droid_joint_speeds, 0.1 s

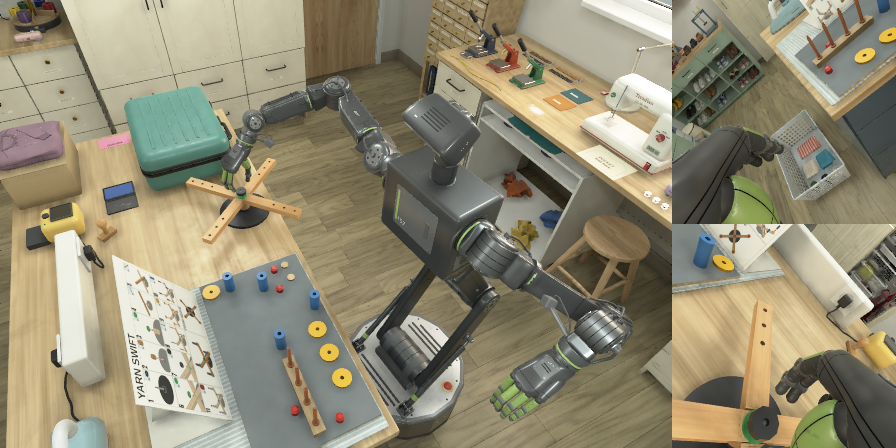R joints 43 106 -54 93 119 -47 -31, 377 -564 125, 0 -1 -100, 98 21 0, 50, tips 15 14 125, 24 79 125, 6 79 126, -10 40 65, -22 40 59. L joints 126 129 -81 127 101 -97 -9, 200 473 206, 0 1 -100, -98 17 0, 96, tips 15 12 123, 21 -106 124, 4 -106 125, -13 -107 122, -28 -104 102. Torso joints 454. Base. Camera 752 596 1150, -38 -58 -72, -83 55 0

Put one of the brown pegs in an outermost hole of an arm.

[0.00, 0.01, 0.01, 0.02, -0.01, 0.00, 0.02, 0.48, 0.000, 0.000, 0.000, 0.000, 0.000, 0.000, 0.000, 0.000, 0.000, 0.000, 0.000, 0.000, 0.003, -0.005, 0.009, 0.00, 0.00, 0.00, 0.00, 0.00, 0.00, 0.00, 0.00, 0.000, 0.000, 0.000, 0.000, 0.000, 0.000, 0.000, 0.000, 0.000, 0.000, 0.000, 0.000, 0.000, 0.000, 0.000, 0.000, 0.000, 0.000, 0.00]
